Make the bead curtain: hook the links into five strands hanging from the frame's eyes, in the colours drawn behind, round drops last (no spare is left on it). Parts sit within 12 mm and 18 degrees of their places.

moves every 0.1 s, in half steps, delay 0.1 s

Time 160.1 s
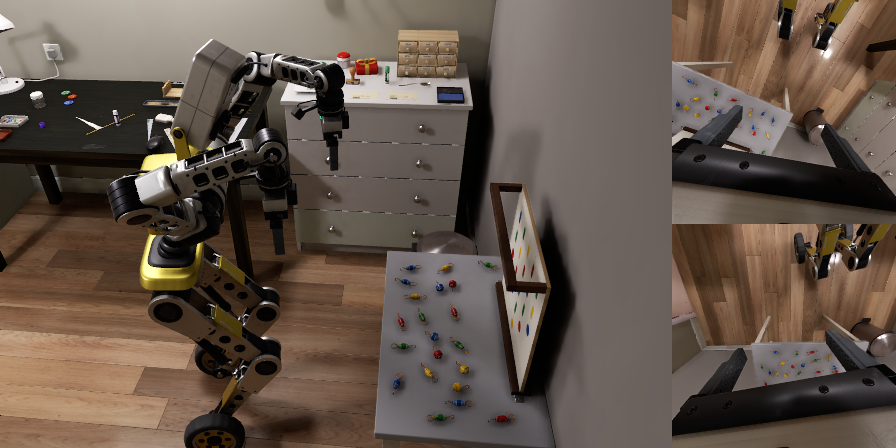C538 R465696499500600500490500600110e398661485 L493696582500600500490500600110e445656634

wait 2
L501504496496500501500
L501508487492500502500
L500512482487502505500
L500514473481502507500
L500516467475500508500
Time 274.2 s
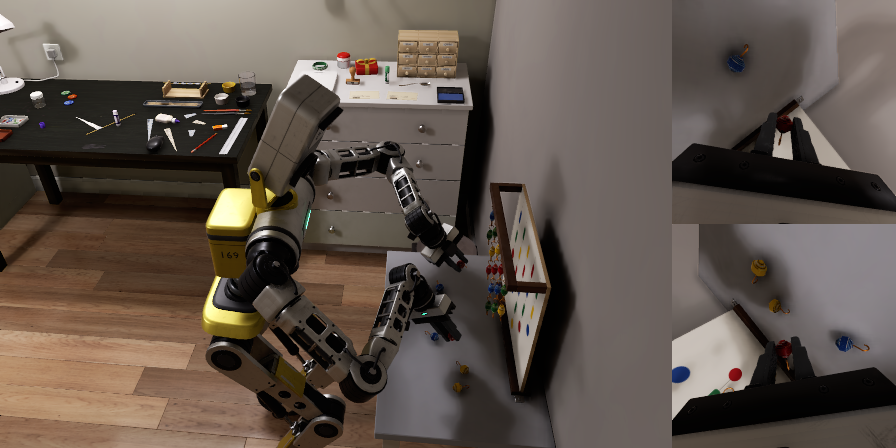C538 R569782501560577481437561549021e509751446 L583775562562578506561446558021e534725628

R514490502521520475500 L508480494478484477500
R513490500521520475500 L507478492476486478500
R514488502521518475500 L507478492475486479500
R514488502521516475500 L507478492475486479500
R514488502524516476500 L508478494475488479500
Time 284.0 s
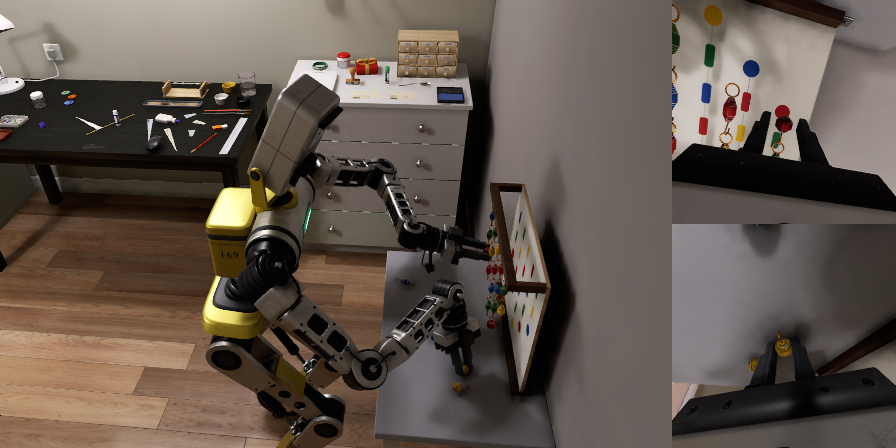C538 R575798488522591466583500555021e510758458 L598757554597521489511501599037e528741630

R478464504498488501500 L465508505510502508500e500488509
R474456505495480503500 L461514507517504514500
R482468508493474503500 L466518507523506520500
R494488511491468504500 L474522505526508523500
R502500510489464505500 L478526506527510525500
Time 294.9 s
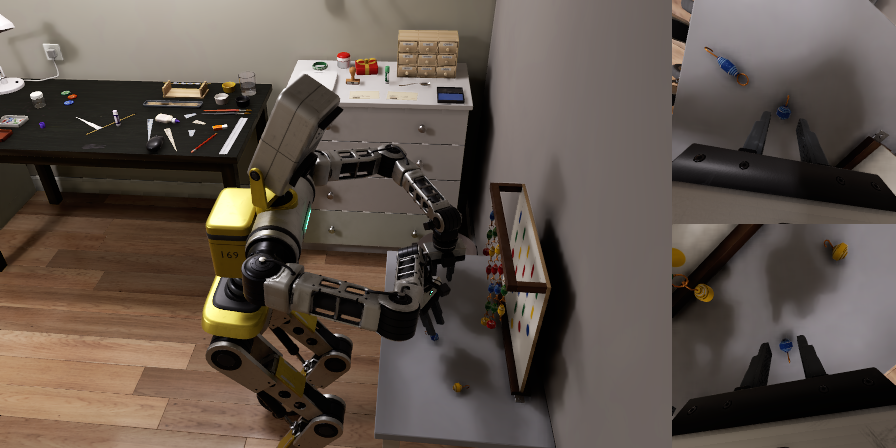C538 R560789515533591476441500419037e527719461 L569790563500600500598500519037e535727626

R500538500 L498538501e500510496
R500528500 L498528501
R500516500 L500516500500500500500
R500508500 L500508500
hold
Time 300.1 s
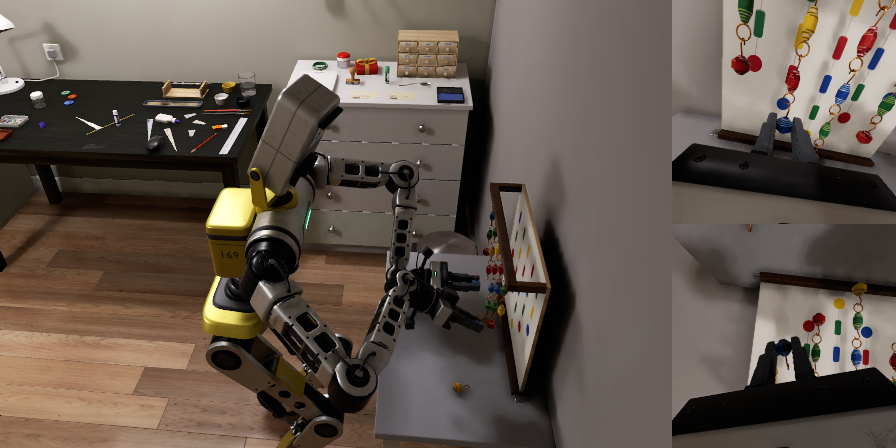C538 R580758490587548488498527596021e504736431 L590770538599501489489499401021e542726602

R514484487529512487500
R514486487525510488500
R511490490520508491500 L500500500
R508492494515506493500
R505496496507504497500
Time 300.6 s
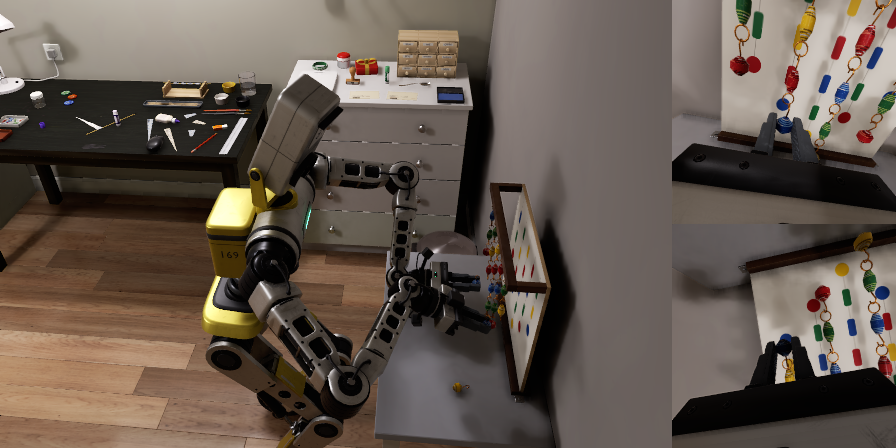C538 R584755486591541490509503600021e500739429 L590770538599500489489500401021e542727601

hold
R500500500502500499500
hold
hold
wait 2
R506498499 L506500499
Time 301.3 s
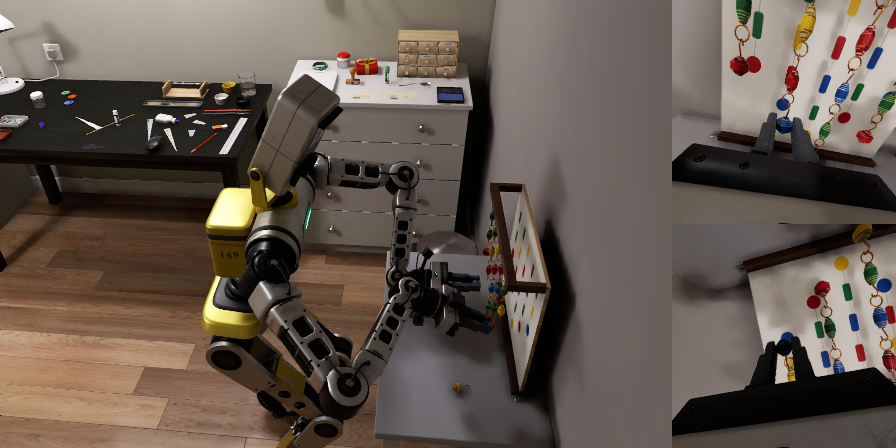C538 R584755486591541490511500599021e499739429 L590770538599500489489500401021e542727601

R513498499 L513500499
R519498498 L519500498498500501500
R523498498498500501500 L523500498
R523500498 L523500498
R519504498e508494503 L519502498
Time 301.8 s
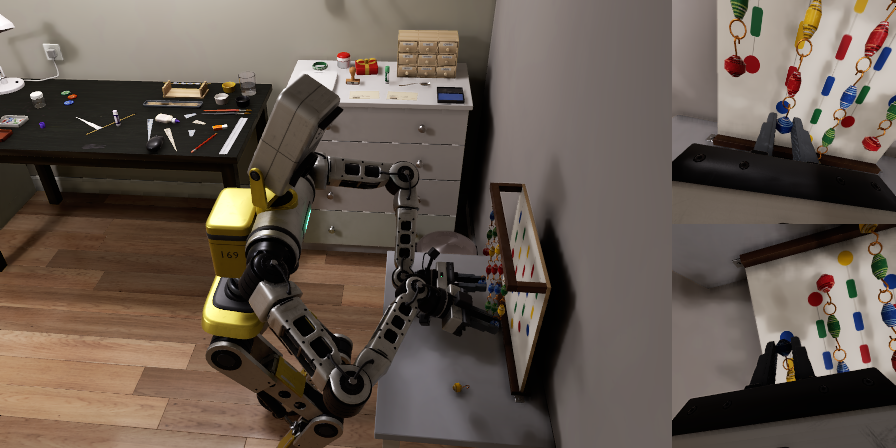C538 R589754486591541490511501599021e501739430 L595770537599500489489499401021e542727601

R510508498 L513508499
R502508499 L504510498
R498508501 L500508500
R498506501500500500516 L498506501500500500516
hold
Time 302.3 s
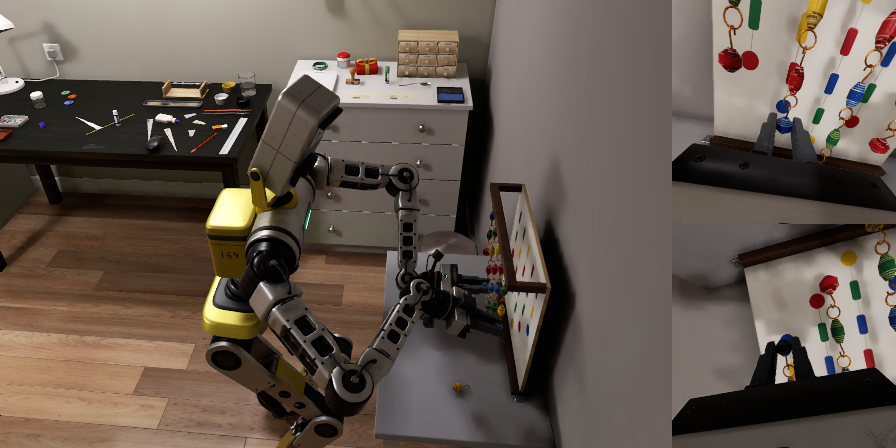C538 R591756485591541490511501599026e502739430 L597772537599500489489499401021e541728600

hold
hold
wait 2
R487500501 L491500500
R473498504500500500540 L479500503
R447494505500500500540 L460498510
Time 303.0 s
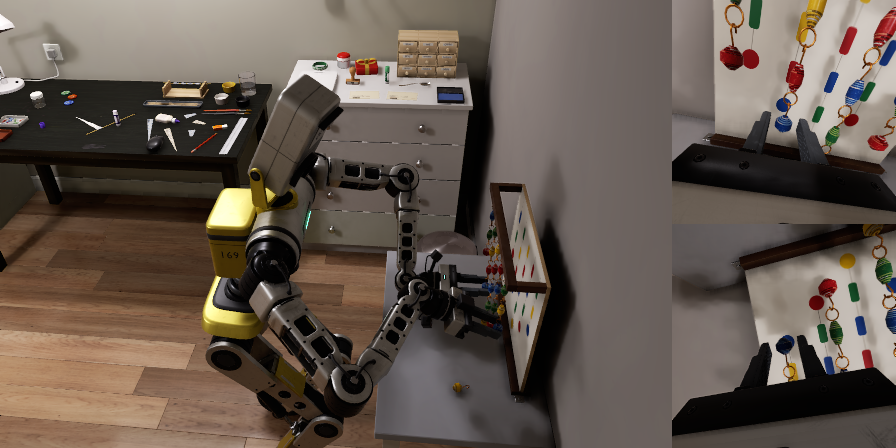C538 R589756486591541490511501599037e501739430 L596772537599500489489499401037e541728600

R426492508500500500540 L446496516500498500540e494516525
R416486508500500500524 L432490525500498500540e488528545
R415482511 L426486536500500500540e481534559
R431484508 L433484540500500500523e476538562
R453488504 L444484537e473536556
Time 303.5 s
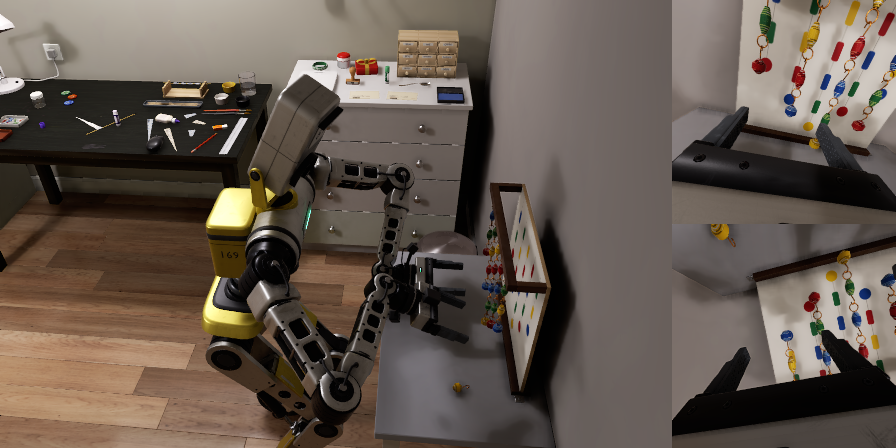C538 R568753488591541491510501599100e495739426 L579770544599501489489499401100e539733609

R475492503 L462486528499500498500e478524543
R489496501 L476490520e485514529
R496498500 L488494512e489512518
L494498507e492510512
Le495506504
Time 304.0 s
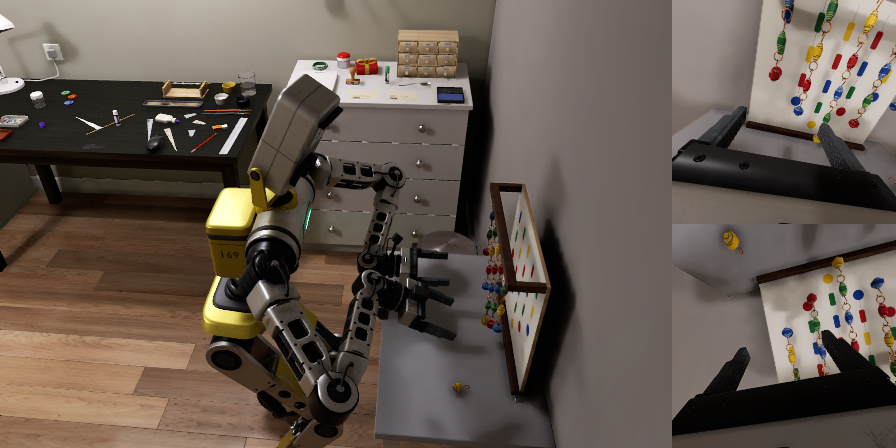C538 R563751488591541490510501599100e494739425 L571767550599500489489499401100e534739620

hold
hold
hold
hold
hold
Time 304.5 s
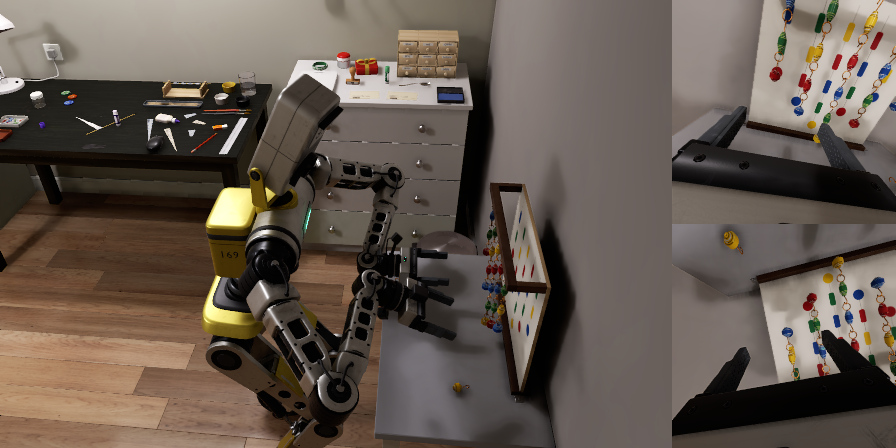C538 R563751488591541490510501599100e494739425 L571767550599500489489499401100e533740621

hold
hold
hold
hold
hold
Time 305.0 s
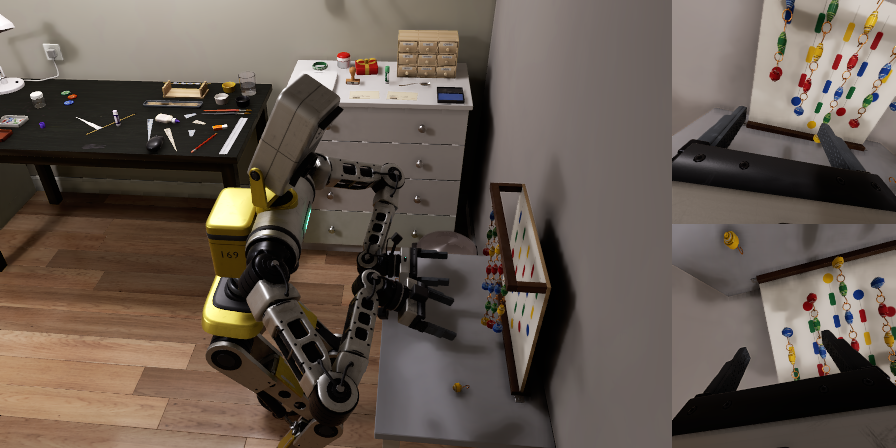C538 R563751488591541490510501599100e494739425 L571767550599500489489499401100e533740621

done
